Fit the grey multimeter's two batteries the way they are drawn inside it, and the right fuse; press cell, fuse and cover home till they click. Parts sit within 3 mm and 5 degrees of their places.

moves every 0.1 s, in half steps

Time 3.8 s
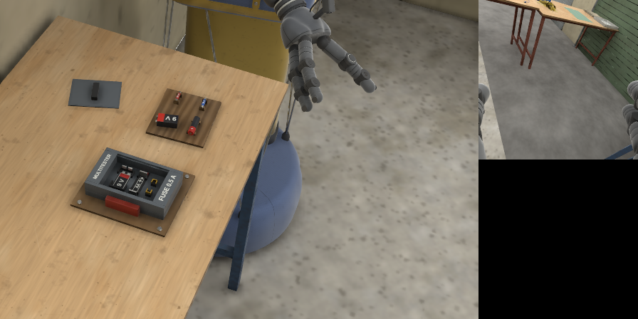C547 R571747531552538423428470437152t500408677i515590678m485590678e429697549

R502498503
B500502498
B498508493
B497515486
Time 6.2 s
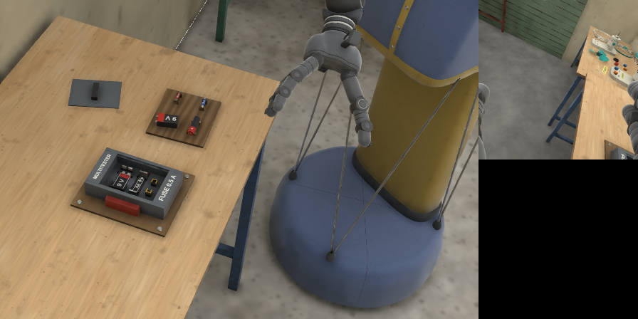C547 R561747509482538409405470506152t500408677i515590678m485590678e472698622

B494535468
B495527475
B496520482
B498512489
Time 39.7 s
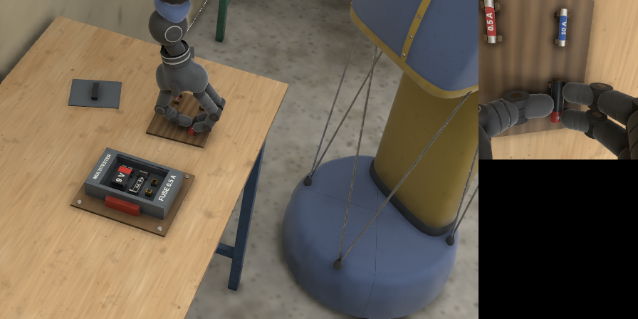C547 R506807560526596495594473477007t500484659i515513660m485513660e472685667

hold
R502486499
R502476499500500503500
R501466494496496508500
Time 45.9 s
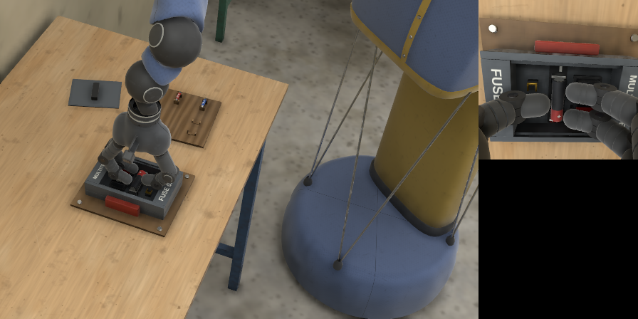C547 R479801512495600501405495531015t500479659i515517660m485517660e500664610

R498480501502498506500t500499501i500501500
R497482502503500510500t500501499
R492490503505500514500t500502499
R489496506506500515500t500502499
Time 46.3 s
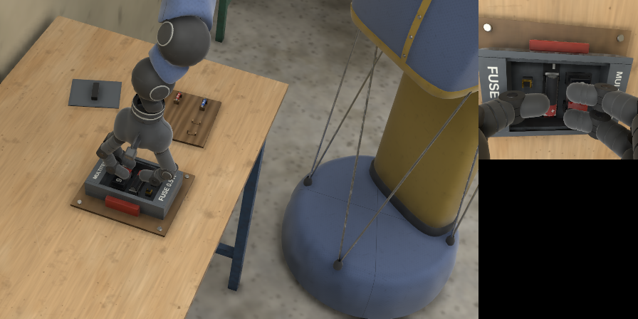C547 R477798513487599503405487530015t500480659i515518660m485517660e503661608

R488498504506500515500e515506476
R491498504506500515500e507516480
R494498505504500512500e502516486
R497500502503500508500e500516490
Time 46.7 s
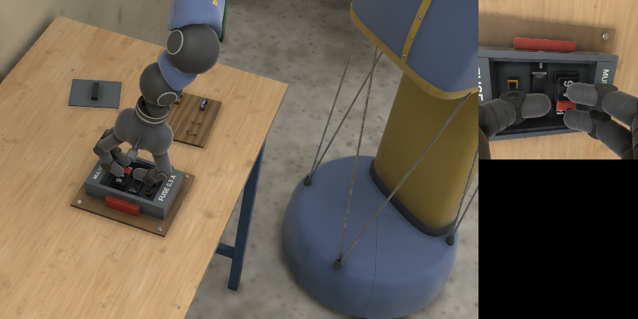C547 R475798514478597507407477529014t500481659i515518660m485517660e504662606

R500504500
R504508499
R504508499
R503510500
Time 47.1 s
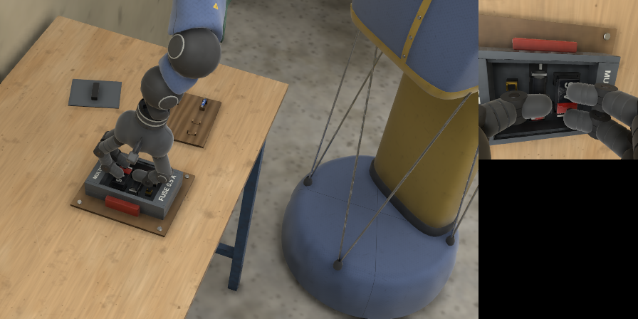C547 R475800514477597507407476529013t500482658i515518660m485517660e504663605

R503512500
R503514500
R501516502
R501514502t500497504
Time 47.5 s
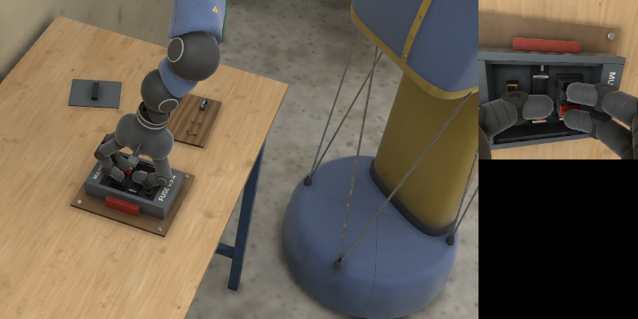C547 R475802514478597507407477529011t500484656i515518660m485517660e504665604

hold
R500508500t500496505
Rt500495505
hold
R500498503500500503500t500484506i500508500m500509500
R502478506497502502500t500482506
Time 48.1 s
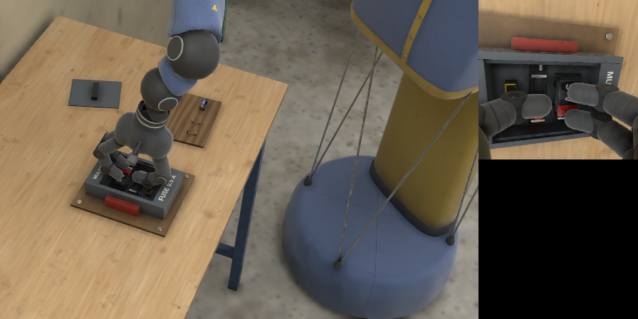C547 R474800514477597506407476529019t500479659i515521660m485520660e504664605

R506464518487504502500t500481505e485466546
R512456536474508502500t500492501e462456593
R514452549466512501500t500503497e444462626
R517460560462518499500t500507497
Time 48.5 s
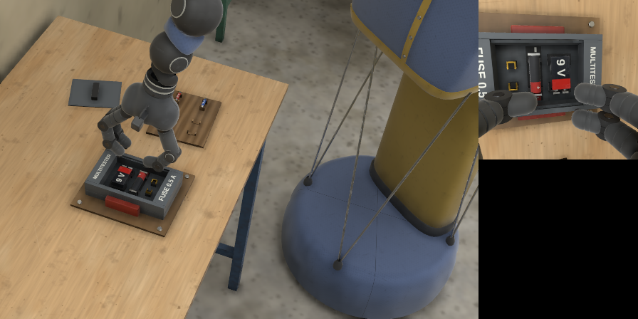C547 R477792522476596489410482540035t500468660i515525660m485526660e497655623

R520468567462528496500
R525474576464536492500
R528480584472546489500t500502499
R529490593479558486500
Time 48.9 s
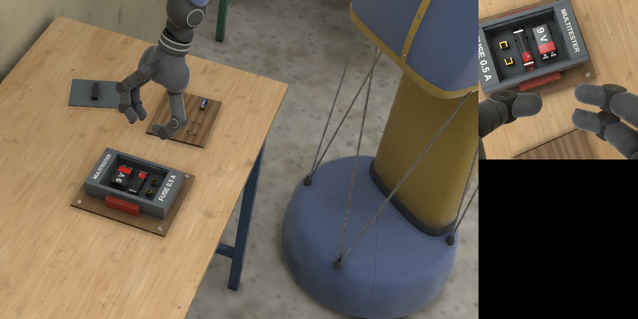C547 R482787539475593473427500568031t500472659i515526660m485526660e486655653

R531496594484564482500e477512587
R531498594486564481500e483510580
R529500596487564482500e486510578
R529502596488564481500e489512576
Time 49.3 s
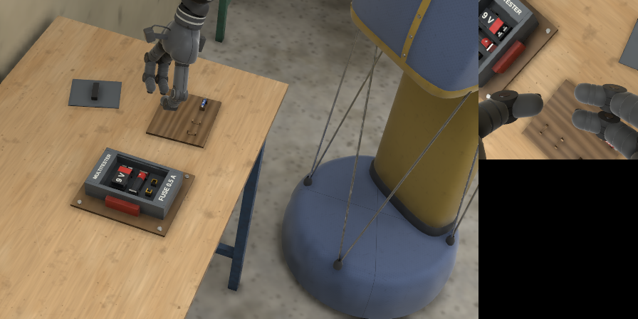C547 R488787560474593474468517593030t500473658i515526660m485526660e482656672

R529510596494562479500
R528518594500558477500
R523532580509544476500
R517542560515528476500
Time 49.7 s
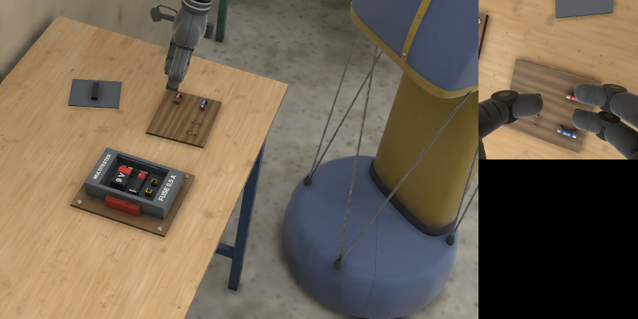C547 R493792579482597483507518598030t500473658i515526660m485526660e480660685

R509542533514514485500e489524496
R505536514507506492500e493518490
R504518502e495512494
Re497508500
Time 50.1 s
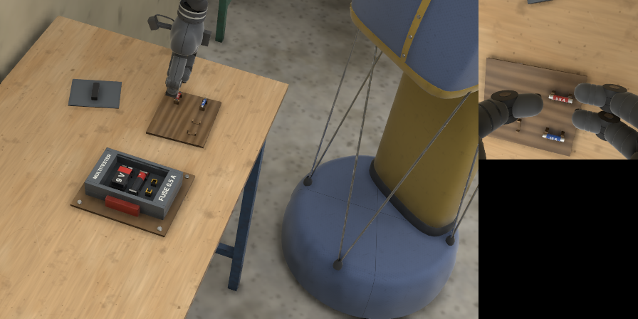C547 R494799582487598488513514598030t500473658i515526660m485526660e478663684

hold
hold
R502502499506500495500
R502508499511500492500
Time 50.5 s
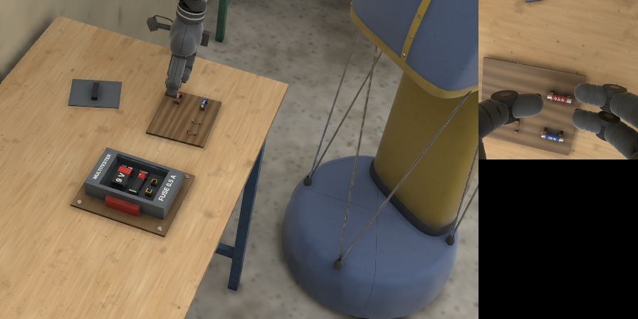C547 R494799582489599491513510599030t500473658i515526660m485526660e478663683

R500512497513498488500
R502514496514498485500
R500516497512500486500
R500520497508500491500
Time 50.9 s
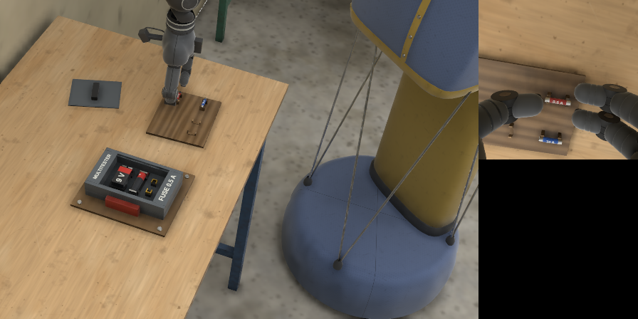C547 R493803582499600500513500599030t500473658i515526660m485526660e478666677

R502520499505500496500
R503516500
R503506500
hold
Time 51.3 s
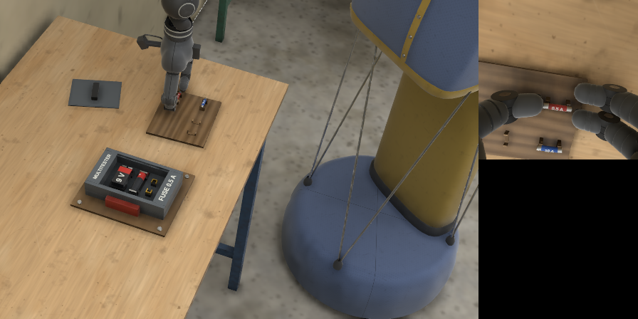C547 R493807582500600501513499599030t500473658i515526660m485526660e477668675

hold
Rt500504500i500495500m500495500
hold
Rt500504500i500495500m500495500
Rt500503500i500496500m500496500
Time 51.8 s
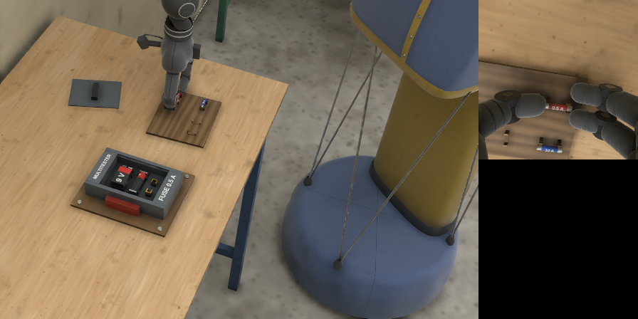C547 R493806582500600501513499599024t500476659i515521660m485523661e477668675

Rt500500499i500499499m500498499
Rt500501498i500499499m500497498
Rt500503497i500498498m500495497
Rm500496498
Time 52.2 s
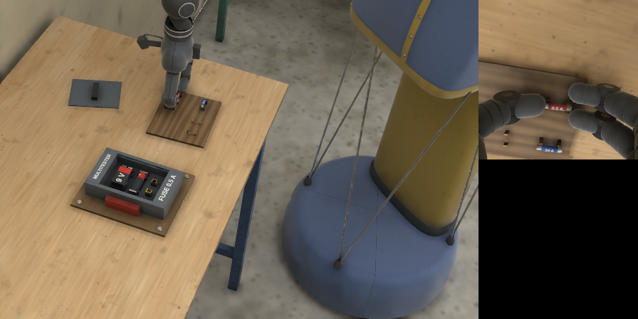C547 R493807582500600501513499599023t500475658i515519659m485522660e477668675

Rt500505499i500497499m500495498
Rm500494498
hold
Rt500505498i500499500m500493497
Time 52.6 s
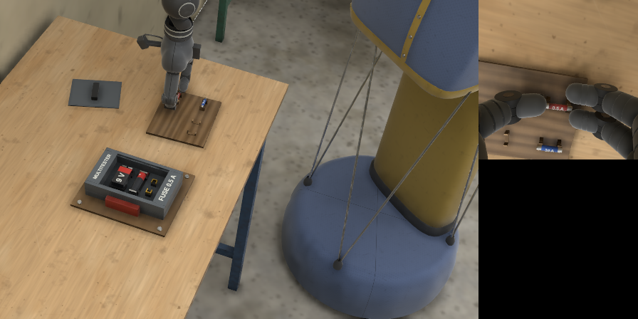C547 R494806582500600501513499599021t500476659i515516658m485523661e477668675

hold
R502494499
R502484499
R502472496498500501500
R503460488495500506500
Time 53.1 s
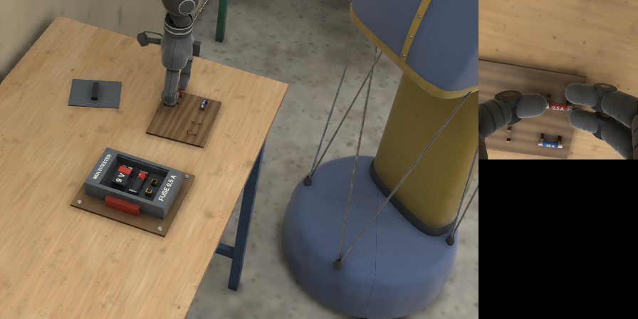C547 R493804582500600501513499599021t500476659i515516658m485523661e477667676

R502450476486500515500e511472514
R502444459477500522500e512470519
R497444440472502526500
R494452422472502526500
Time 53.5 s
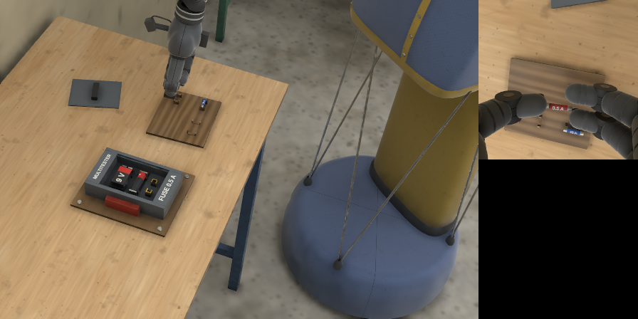C547 R493793573485598486513516598021t500476659i515516658m485523661e480660678

R492464406477502520500
R490478393483504510500e503504440
R488490384488504504500e504510425
R488494384492504499500e503518420
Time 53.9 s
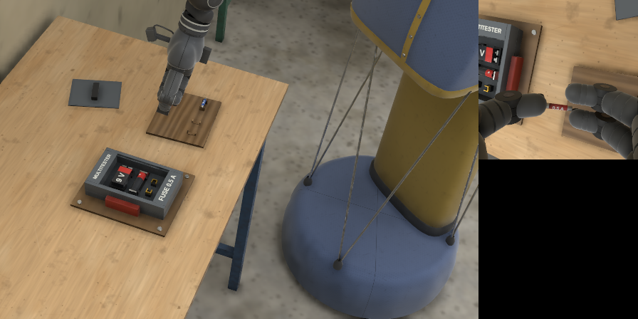C547 R490788550476594474513529595021t500476659i515516658m485523661e481660665

R488498384495504496500e505522416
R487500385496504495500e509524411
R486508388506504491500
R487520395520504480500
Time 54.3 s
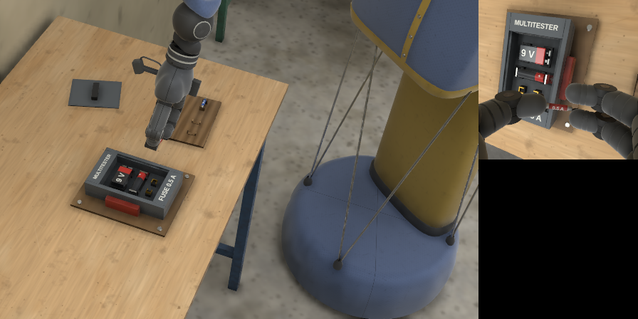C547 R486788525480595475518528594021t500476659i515516658m485523661e484663644

R490530413530502473500
R491534437532502473500
R495532464524502482500
R502528483511500492500
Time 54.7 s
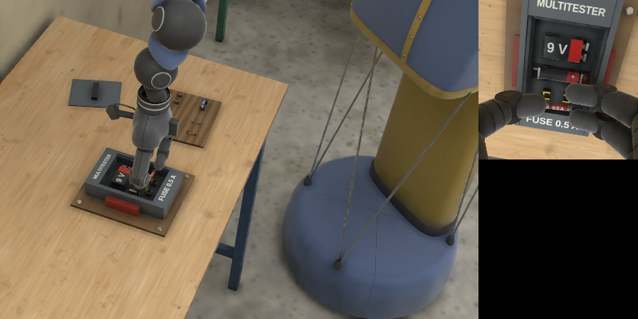C547 R484796511498600497522503597021t500476659i515516658m485523661e492672618

R503520498503500498500
hold
R502500499
hold
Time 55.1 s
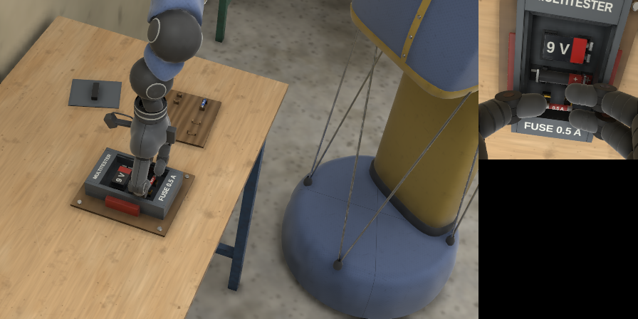C547 R484799511500600499522501598021t500476659i515516658m485523661e492674615

hold
R502504499
R502508499498500501500
R503508500
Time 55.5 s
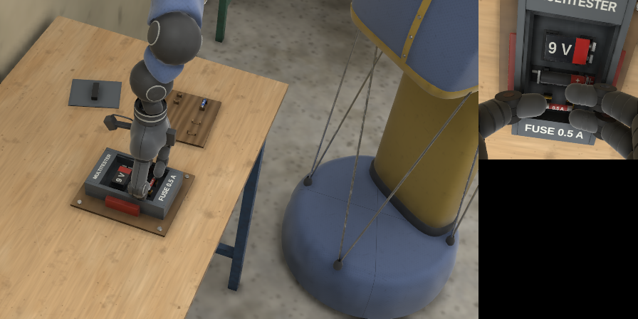C547 R484800510499600498522502598021t500476659i515516658m485523661e492675615

R503504500
hold
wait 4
R503498500
hold
